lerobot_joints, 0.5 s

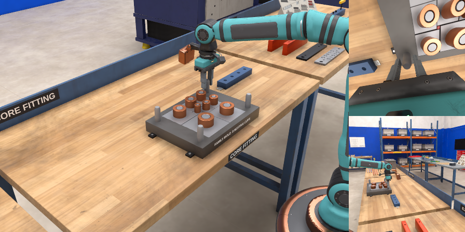R joints -10 2 99 0 79 11, 666 112 944, 0 0 -100, 2 100 0, 32. Camera -150 1231 1619, 57 -64 -51, -75 -66 -2
{"j1.pos": -10.4, "j2.pos": 2.1, "j3.pos": 99.2, "j4.pos": 0.1, "j5.pos": 78.7, "j6.pos": 11.3, "grip.pos": 29}

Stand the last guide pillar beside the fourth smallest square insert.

{"j1.pos": -10.4, "j2.pos": 1.8, "j3.pos": 93.2, "j4.pos": 0.1, "j5.pos": 85.2, "j6.pos": 11.3, "grip.pos": 65}
